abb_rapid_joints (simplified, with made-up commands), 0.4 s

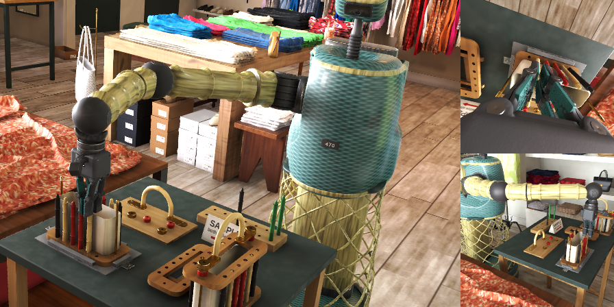R joints 100 38 81 54 98 92 27, 967 -429 148, 0 0 -100, -20 -98 0, 6. Torso joints 539. Base. Camera 2037 277 801, -88 -30 -36, -36 93 10
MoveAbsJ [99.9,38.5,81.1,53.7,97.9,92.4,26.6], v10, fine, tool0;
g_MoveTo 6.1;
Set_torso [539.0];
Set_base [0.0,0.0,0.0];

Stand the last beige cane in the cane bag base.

MoveAbsJ [99.5,38.6,81.0,53.9,97.9,91.9,26.6], v20, fine, tool0;
g_MoveTo 0.0;
